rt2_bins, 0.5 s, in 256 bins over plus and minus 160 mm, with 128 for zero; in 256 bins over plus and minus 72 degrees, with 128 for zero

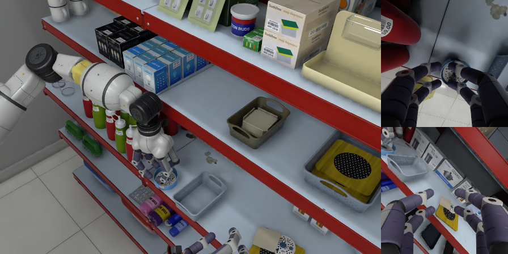R 893 -193 1015, 72 63 -30, 63 -41 66, 59, tips 29 -43 235, 29 42 234, -29 42 234, -29 -43 234. L 762 235 914, 6 2 -100, 75 -66 3, 18, tips 29 23 233, 29 -21 233, -29 -21 233, -29 22 232. Camera 651 -707 1992, 19 72 -67, 97 -26 0

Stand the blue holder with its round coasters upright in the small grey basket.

0 128 128 128 128 128 128 180 128 128 128 128 128 128 128 128 128 128 128 128 127 129 126 122 128 128 225 128 137 131 128 117 132 128 124 133 128 138 132
